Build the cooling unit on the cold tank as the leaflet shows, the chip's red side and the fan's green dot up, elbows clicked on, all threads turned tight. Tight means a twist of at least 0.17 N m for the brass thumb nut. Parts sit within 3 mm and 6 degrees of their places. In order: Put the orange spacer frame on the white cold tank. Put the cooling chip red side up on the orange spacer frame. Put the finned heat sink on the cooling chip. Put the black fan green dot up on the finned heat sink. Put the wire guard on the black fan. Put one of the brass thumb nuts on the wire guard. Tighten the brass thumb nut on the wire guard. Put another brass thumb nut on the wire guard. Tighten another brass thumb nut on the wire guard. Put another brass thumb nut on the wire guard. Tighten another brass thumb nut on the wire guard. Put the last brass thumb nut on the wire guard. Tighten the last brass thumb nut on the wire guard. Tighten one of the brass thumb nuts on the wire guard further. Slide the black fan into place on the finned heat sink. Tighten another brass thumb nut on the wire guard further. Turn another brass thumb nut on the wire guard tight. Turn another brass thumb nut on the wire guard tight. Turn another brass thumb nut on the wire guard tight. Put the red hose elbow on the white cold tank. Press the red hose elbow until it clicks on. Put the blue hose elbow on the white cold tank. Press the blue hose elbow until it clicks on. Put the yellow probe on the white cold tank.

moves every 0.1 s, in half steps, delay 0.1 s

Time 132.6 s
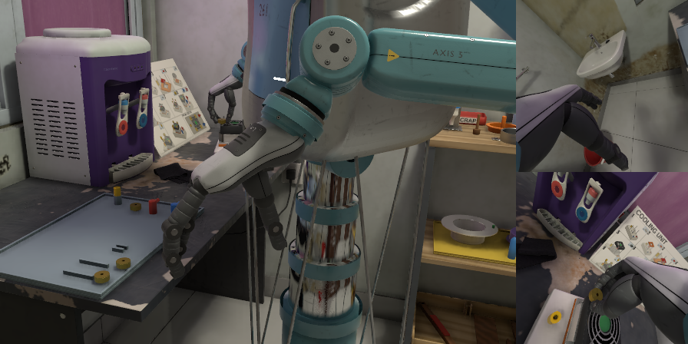C518 R474579629501600500410501543016t513529625i524562625m506558625e547517574 L495560373500600500590500543096t515512623i521394624m504394625e590512377

R495502496500606500500e462568432
R495502496500608500500e459550460
R493500497503608501500e443548476
R494500499503610501500
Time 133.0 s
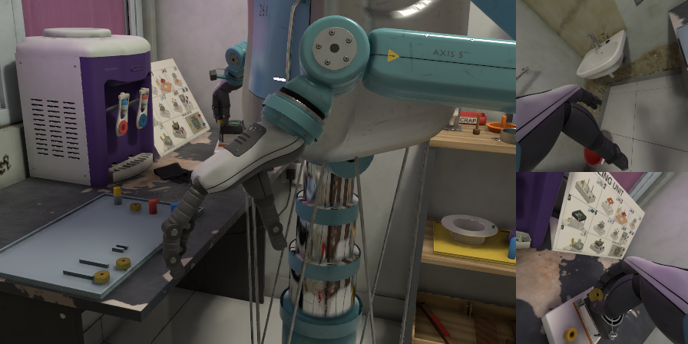C518 R475579629500600499466501594016t513529624i524562625m506559625e541529561 L495560373500600500590500543096t515512623i521394624m504394625e590512377

R493500500502612499500e388562478
R493500500502612499500t507513497
R494500501502612499500
R496500500501614497500
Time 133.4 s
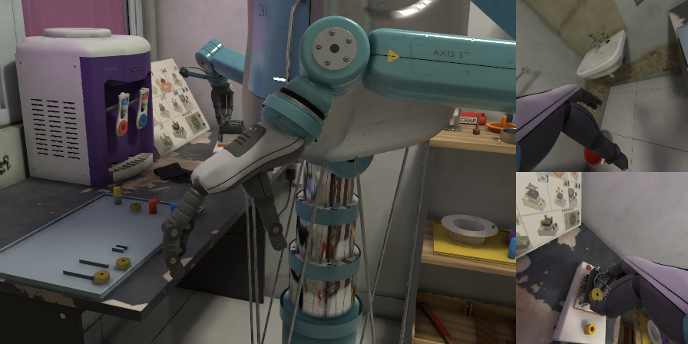C518 R475579628499600500545501589016t513529625i524562625m506559625e520540557 L495560373500600500590500543096t515512623i521394624m504394625e590511377

R496500500501604497500
R497498502501586497500
R497498502502556499500e426494510
R499500503502526499500
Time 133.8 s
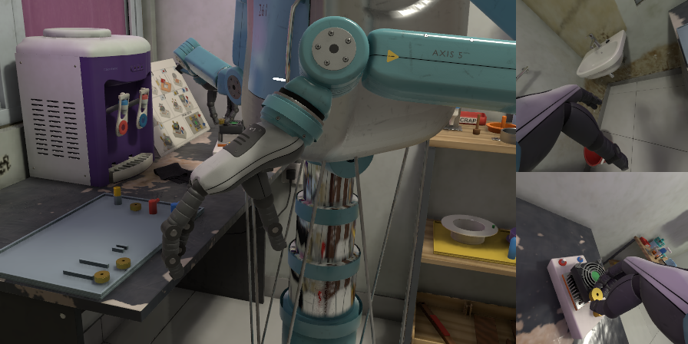C518 R474579628499600500592501540016t514529625i524562625m506559625e496542559 L495560373500600500590500543096t515512623i521394624m504394625e590512377

hold
hold
R497500507499498498500t505509498i499495499
R497500507499494498500t502503500i500498500m500499500e488500496
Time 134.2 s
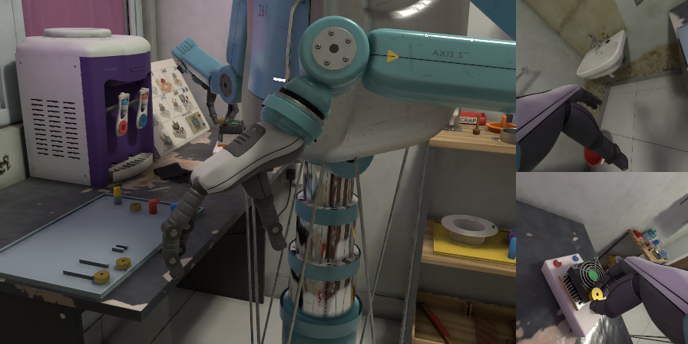C518 R474579628500600500594500534016t514530625i524562625m506559625e491542559 L495560373500600500590500543096t515512623i521394624m504394625e590512377

R497500507500484500500t500499500i500501500m500501500e491504485
R497500507502472499500t500499500i500501500m500502500
R499500506502448499500t500498500i500502500m500502500
R500498504500424500500t501498500i500503500m500502500
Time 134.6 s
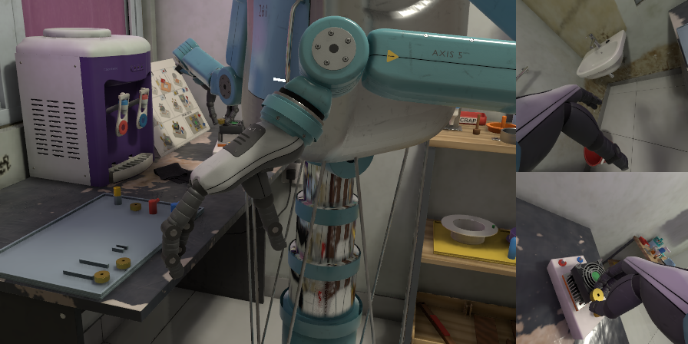C518 R474580628500600500588500548020t513527625i524564625m506561625e491543557 L495560373500600500590500543096t515512623i521394624m504394625e590512377

R501498502500404500500t501497500i500503500m500503500e614500483
R501500502500394500500t500497499
R501500502500392500500t500498499e631476499
R499498503501396502500t500500499m500502500e638452525
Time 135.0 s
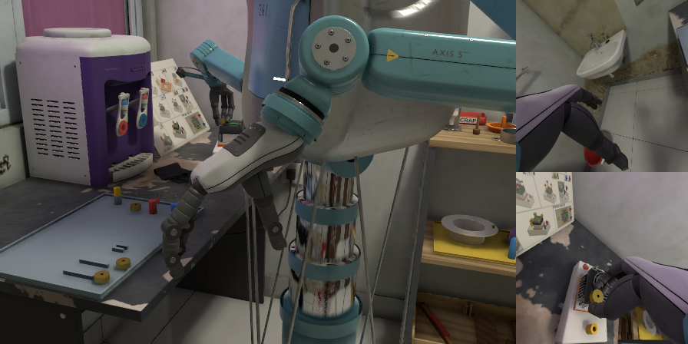C518 R474579629501600500536500593026t514524625i524567625m506564625e512543553 L495560373500600500590500543096t515512623i521394624m504394625e590511377

R500498500499398503500t500502500m500503500e642426551
R502500499498396501500t501502500
R502502499498394501500t501502500
R498500501498390501500e573396577
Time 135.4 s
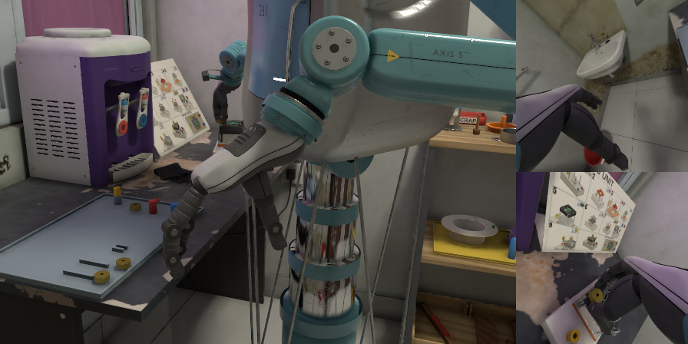C518 R474579629501600500461500592027t515525624i524567625m506567625e540530561 L495560373500600500590500543096t515512623i521394624m504394625e590512377

R498498501498398501500
R499498503498414501500
R501500502498424501500e500410580
R502502503500428500500e484458550
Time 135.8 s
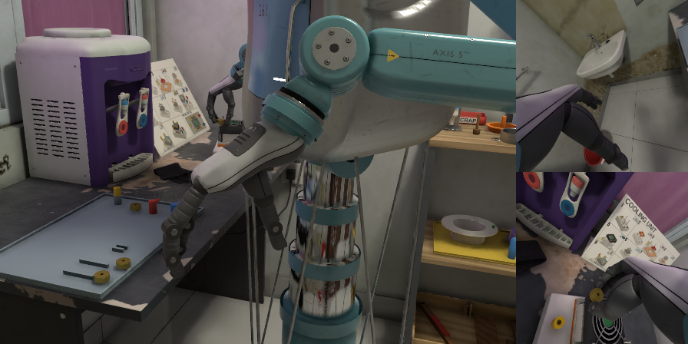C518 R474579629501600500411501546026t515526624i524567625m506567625e550508579 L495560373500600500590500543096t515512623i521394624m504394625e590512377

R499500503500428500500e470514521
R496498500498426501500e459546506
R497498499499416503500e445548513
R497500499501400502500
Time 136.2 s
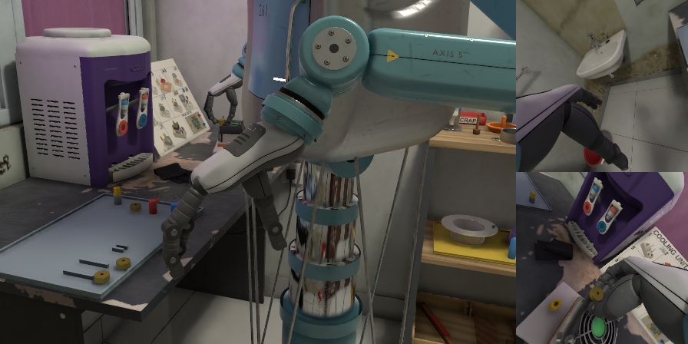C518 R474579629500600500400500493026t515526624i524567625m506567625e545507585 L495560373500600500590500543096t515512623i521394624m504394625e590512377

R499500498500390500500
R499500498499388498500
R499500498502388499500
R499500498502388499500
